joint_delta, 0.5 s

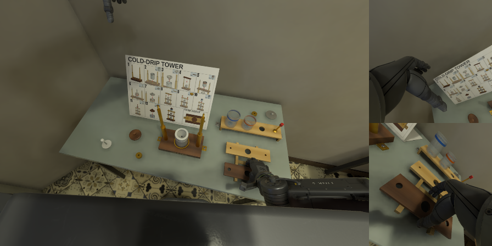R joints 50 68 -121 132 -14 -70 115, 285 -256 38, 0 0 -100, 99 -17 0, 66, tips 13 0 105, 20 78 105, 5 79 105, -8 33 55, -18 33 50. L joints 141 44 -120 102 97 -69 54, 537 188 517, 0 0 -100, -100 0 0, 81, tips 13 10 103, 18 -89 104, 3 -90 105, -11 -90 102, -24 -88 86. Torso joints 767. Base. Head 3 59. Camera 121 3 682, 52 3 -85, 5 -100 0

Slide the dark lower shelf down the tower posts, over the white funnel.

R487485503476495504513471t501526498i499483499m500484498r500500497l500500498 B500500500
